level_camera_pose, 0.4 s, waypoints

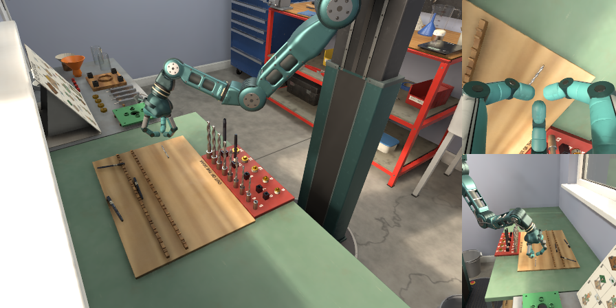R -237 590 899, 0 100 0, 86 0 51, 14, tips 0 -15 137, 13 8 136, -13 8 137. Base. Camera 657, 1 60 80, 100 -1 0
R441648475500600500586500551014t500500500i500500500m500500500 B500500500

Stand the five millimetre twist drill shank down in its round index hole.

R441663475500600500588500548014
